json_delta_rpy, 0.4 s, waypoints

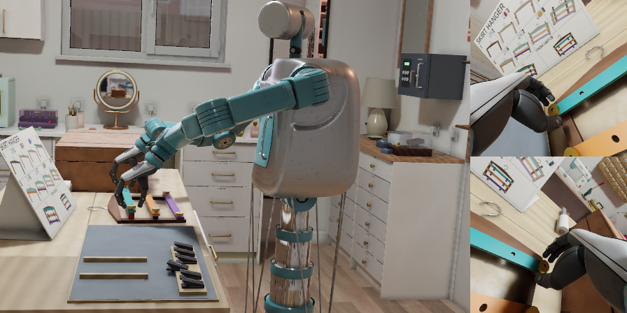R 565 -251 60, -1 -1 -100, 98 -19 0, 34, tips 15 22 124, 24 71 125, 6 71 125. L 540 67 61, 1 1 -100, -98 -18 -1, 34, tips 16 -22 124, 24 -71 125, 6 -72 125. Base. Camera 559 2048 530, -16 -97 -15, -99 16 5

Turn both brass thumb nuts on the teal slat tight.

{"right": {"position": {"x": -0.2, "y": 0.1, "z": -1.0}, "rotation": {"roll": 0.2, "pitch": -0.5, "yaw": 28.9}, "thumb": {"thumb_x": 0.6, "thumb_y": -0.6, "thumb_z": 0.0}, "index": {"index_x": 0.0, "index_y": 0.1, "index_z": 0.0}, "middle": {"middle_x": 0.0, "middle_y": 0.1, "middle_z": 0.0}}, "left": {"position": {"x": 0.2, "y": -0.4, "z": -0.5}, "rotation": {"roll": -0.4, "pitch": 0.1, "yaw": -11.4}, "thumb": {"thumb_x": -0.2, "thumb_y": -0.2, "thumb_z": 0.0}, "index": {"index_x": 0.0, "index_y": 0.2, "index_z": 0.0}, "middle": {"middle_x": 0.0, "middle_y": -0.8, "middle_z": -0.3}}}
